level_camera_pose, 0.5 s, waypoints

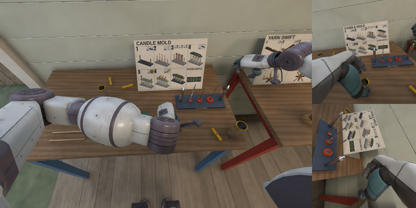R 483 519 570, 31 88 35, -75 0 66, 45, tips 21 25 153, 30 90 155, 6 91 154. L 84 550 291, 37 92 12, 31 0 -95, 57, tips 22 -19 153, 34 -97 155, 9 -97 155. Base. Head -3 55. Camera 694, 0 82 57, 100 0 0
R621630392531588535425500566045t500500500i500500500m500500500 L521638323537592512531500405057t500500500i500500500m500500500 B500500500 E500500

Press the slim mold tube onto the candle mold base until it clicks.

Rm500502500 L521645323537592512531500405049t500495500i500505500m500505500 B499500500
